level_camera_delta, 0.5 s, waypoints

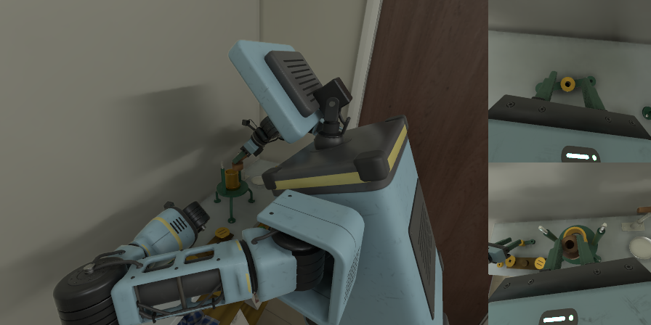R -39 374 834, -66 71 24, 36 1 93, 28. L -258 570 602, -48 76 44, 68 1 73, 48. Base. Camera 636, -1 43 90, 100 3 0

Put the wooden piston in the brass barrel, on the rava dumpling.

R494501505500500500495 L500499500500499500500 B500500500
